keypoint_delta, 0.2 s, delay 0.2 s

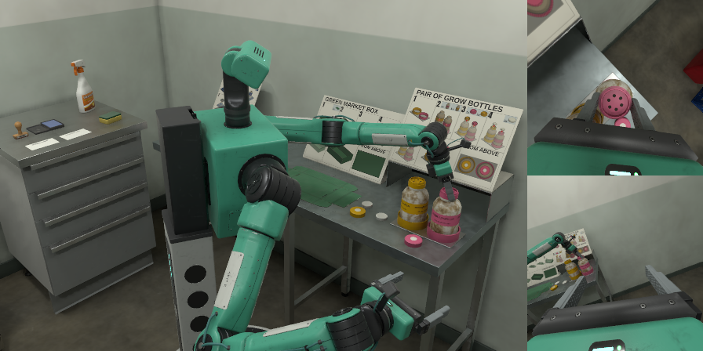R 313 702 848, 80 7 60, 59 12 -80, 110. L 591 797 1472, 36 93 -5, -14 0 -99, 57. Base. Camera 968, -1 44 90, 100 2 0

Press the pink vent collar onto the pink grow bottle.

R501501500 L501501501496500486500501513 B500500500
